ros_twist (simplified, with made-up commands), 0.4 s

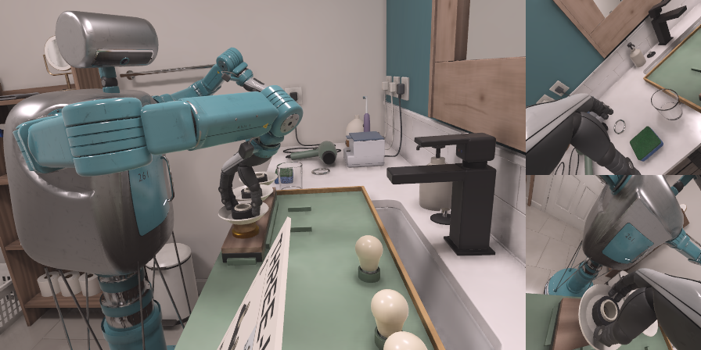R 424 -177 111, 0 1 -100, -79 61 1, 57, tips 15 11 124, 24 82 125, 6 82 126. L 428 333 226, 0 0 -100, -100 0 0, 96, tips 15 12 123, 21 -106 124, 4 -106 125. Base. Camera 567 -836 368, -14 95 -28, 99 11 -9

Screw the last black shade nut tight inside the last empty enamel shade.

right_twist: {linear: {x: -0.001, y: 0.002, z: -0.002}, angular: {x: 0.01, y: 0.01, z: 2.00}}
right_gripper: {position: 0.057}
right_thumb: {thumb_x: 0.000, thumb_y: 0.000, thumb_z: 0.000}
right_index: {index_x: 0.000, index_y: 0.000, index_z: 0.000}
right_middle: {middle_x: 0.000, middle_y: 0.000, middle_z: 0.000}
left_twist: {linear: {x: 0.000, y: 0.000, z: 0.000}, angular: {x: 0.00, y: 0.00, z: 0.00}}
left_gripper: {position: 0.096}
left_thumb: {thumb_x: 0.000, thumb_y: 0.000, thumb_z: 0.000}
left_index: {index_x: 0.000, index_y: 0.000, index_z: 0.000}
left_middle: {middle_x: 0.000, middle_y: 0.000, middle_z: 0.000}
cmd_vel: {linear: {x: 0.000, y: 0.000}, angular: {z: 0.000}}
